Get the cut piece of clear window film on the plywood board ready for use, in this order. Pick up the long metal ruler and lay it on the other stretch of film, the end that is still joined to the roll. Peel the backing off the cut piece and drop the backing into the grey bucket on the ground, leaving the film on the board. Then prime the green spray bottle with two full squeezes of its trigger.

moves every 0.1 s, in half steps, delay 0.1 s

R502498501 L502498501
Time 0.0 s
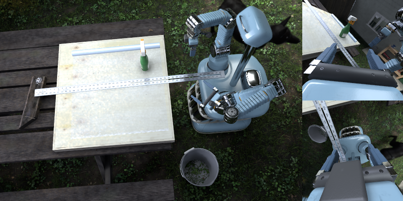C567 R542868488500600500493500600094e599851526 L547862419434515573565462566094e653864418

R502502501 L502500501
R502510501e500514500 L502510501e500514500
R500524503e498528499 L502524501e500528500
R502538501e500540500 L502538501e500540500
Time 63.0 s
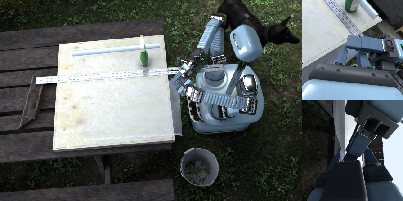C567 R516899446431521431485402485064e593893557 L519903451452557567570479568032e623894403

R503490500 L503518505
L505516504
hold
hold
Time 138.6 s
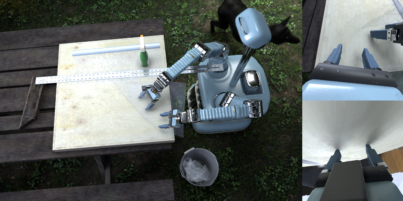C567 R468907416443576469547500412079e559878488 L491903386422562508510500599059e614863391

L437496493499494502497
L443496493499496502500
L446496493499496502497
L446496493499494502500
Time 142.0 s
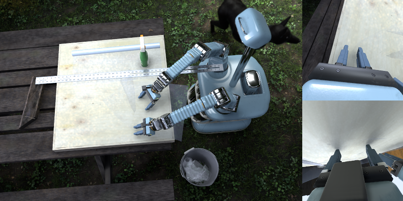C567 R468907416443576469548500412080e559878489 L458903371422562497496500600029e579863404

L535496488
L531496492
L524498497
L514496499
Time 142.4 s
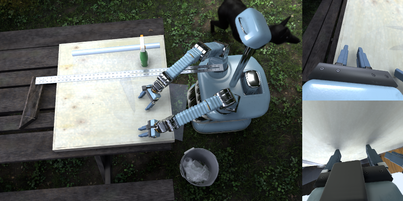C567 R468907416443576469548500412080e559878489 L465903368421562497496500600029e585862402

hold
hold
hold
hold
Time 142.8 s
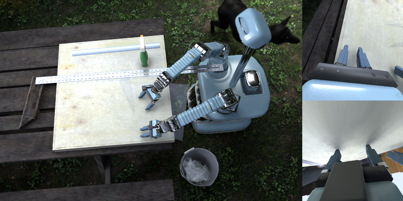C567 R468907416443576469548500412080e559878489 L466903368422562497496500600029e585862402

hold
hold
hold
L502496501
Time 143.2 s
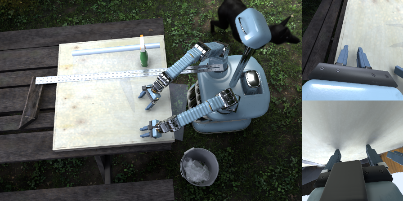C567 R468907416443576469548500412080e559878489 L466903368422562497496500600029e585862402

L501490498
L503482497
L501466496
L497454497499502502500
L486456504499510504500
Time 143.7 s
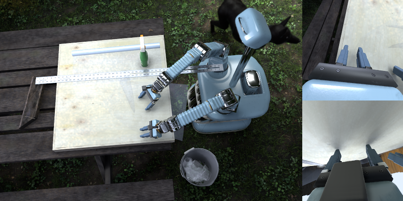C567 R468907416443576469548500412080e559878489 L466899367422562497496500600029e585862402

L478462510500518506500
L474472512500520506500
L478478513500518506500
L484486510500514506500
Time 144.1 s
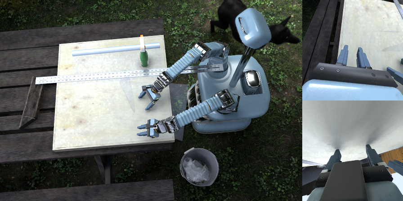C567 R468907416443576469548500412080e559878489 L461893368420559506507500600029e579864401

L491488508
L496492505500504503500
hold
hold
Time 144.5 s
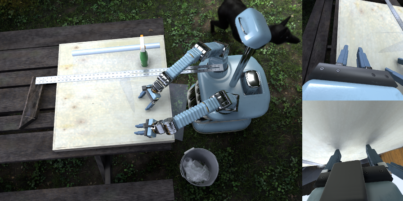C567 R468907416443576469548500412080e559878489 L459891369419558510513500599029e578865400

hold
hold
hold
L502496504
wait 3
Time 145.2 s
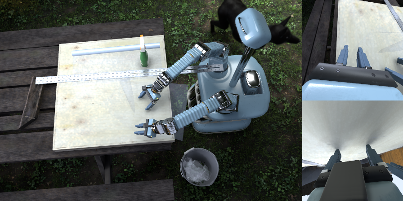C567 R468907416443576469548500412080e559878489 L459891370419557511513500599029e578865401

L495492509500502500500
L487486518500506503500
L470478535500510506500
L457468547502514507500
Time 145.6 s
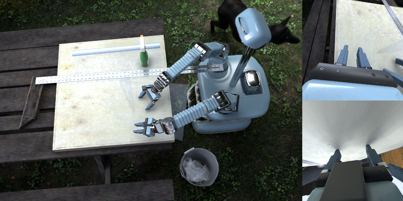C567 R468907416443576469548500412080e559878489 L456889373418556514516500599029e575866401

L444464562502518507500
L441464565501518508500
L440474573501518508500
L442486574502516507500
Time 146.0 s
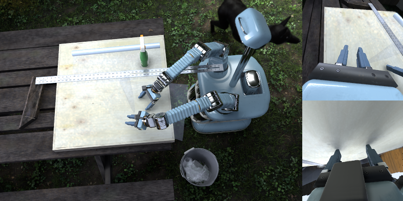C567 R468907416443576469548500412080e559878489 L444883386418552524529500596029e564871403

L446500572502514504500
L449508572500512503500
L453516567500510500500
L456524557500508500500
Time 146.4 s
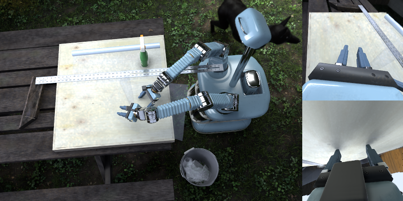C567 R468907416443576469548500412080e559878489 L435885398420551531536500593029e555877406

L466534534
L475542513
L481544497500500500500
L487542491
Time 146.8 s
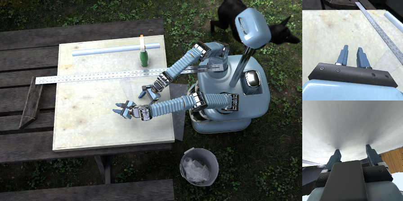C567 R468907416443576469548500412080e559878489 L427894404421551534539500592029e548883408

L488542490498500499500
L489540491
L489538491
L492534491500498500500
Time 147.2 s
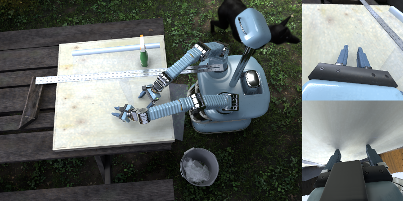C567 R468907416443576469548500412080e559878489 L425902401421552533539500592029e546886406

L495526496
L498516499
hold
L503502500
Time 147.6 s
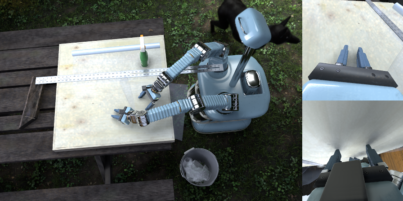C567 R468907416443576469548500412080e559878489 L424906401421552533538500592029e546886406

hold
hold
hold
hold
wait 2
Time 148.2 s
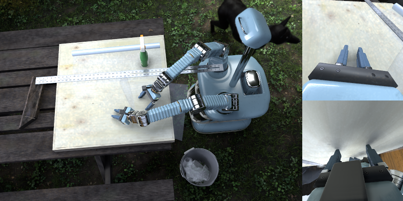C567 R468907416443576469548500412080e559878489 L424906401421551533538500592029e546886405

hold
L498502496498496499500
L498502490498492499500
L494502479498486499500
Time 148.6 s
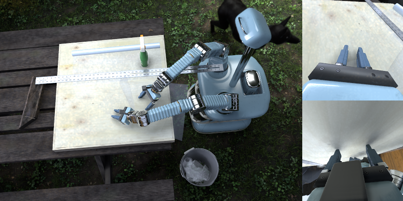C567 R468907416443576469548500412080e559878489 L424906400420551532537500593029e546886406

L491502471498482499500
L489502464498478499500
L490502462501476498500
L491502461500474500500
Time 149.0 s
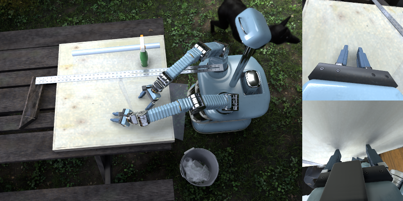C567 R468907416443576469548500412080e559878489 L422906393417551520523500597029e546885407

L491502461498474499500
L491502461498476499500
L494502458498476499500
L497502458498476499500
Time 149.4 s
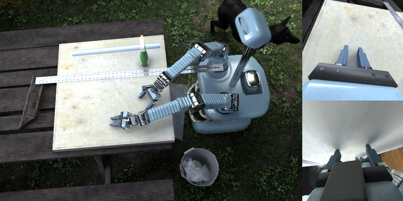C567 R468907416443576469548500412080e559878488 L420906385414551505506500600029e545886409

L496502459498476499500
L496502459500478500500
L498502459500478500500
L498502459498478499500
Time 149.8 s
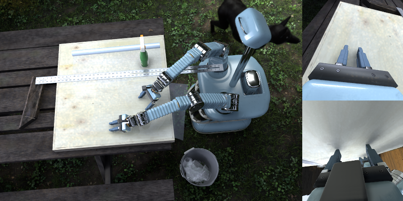C567 R468907416443576469548500412080e559878488 L419906378414551494493500600029e544887410

L497502463498478499500
L499502470501482498500
L500502479500488500500
L500502487498494499500
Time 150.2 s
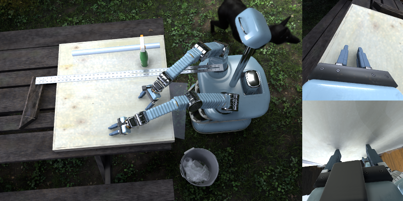C567 R468907416443576469548500412080e559878488 L419906371416551483479499598029e541890411

hold
hold
hold
hold
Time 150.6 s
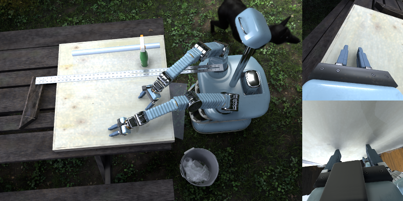C567 R468907416443576469548500412080e559878488 L419906370416552482479500598029e541890411

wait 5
R500498503
R500490503
R505472504
R510454506
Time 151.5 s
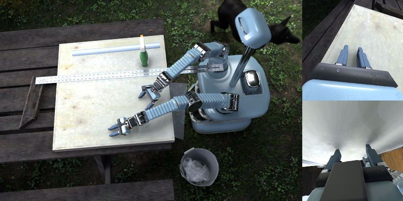C567 R468906416443576469548500412080e558879488 L419906370416552482479500598029e541890411

R518450510
R521456513
R519466511
R515476510
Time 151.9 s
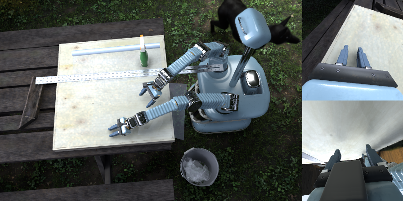C567 R471897418443576469548500412080e559877489 L419906370416551482479500598029e541890411

hold
hold
R502498501
hold
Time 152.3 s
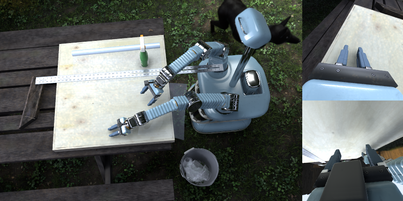C567 R472896418443576469548500412080e560876490 L419906370416551482479500598029e541890411

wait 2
R502496504497502500500
R505494507494506500500
R509490511489512498500
R514486515484518497500
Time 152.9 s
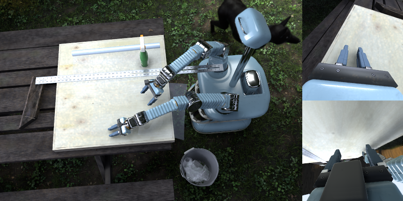C567 R473895419442575469544496410080e562874491 L419906370416551482479500598029e541890411

R517482520478524495500
R522478524473530495500
R526474528466536494500
R529472533461542493500e557464528
